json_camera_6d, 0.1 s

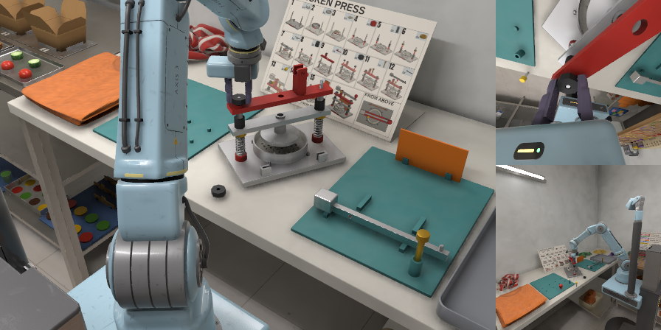R -5 -146 1131, 2 80 60, 99 6 -12, 29. Base. Camera 1580, -2 -81 -59
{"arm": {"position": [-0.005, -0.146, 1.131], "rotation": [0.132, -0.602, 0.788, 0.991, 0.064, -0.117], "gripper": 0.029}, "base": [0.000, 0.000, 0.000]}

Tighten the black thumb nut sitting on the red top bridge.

{"arm": {"position": [-0.004, -0.144, 1.128], "rotation": [0.277, -0.582, 0.765, 0.961, 0.156, -0.230], "gripper": 0.001}, "base": [0.000, 0.000, 0.000]}
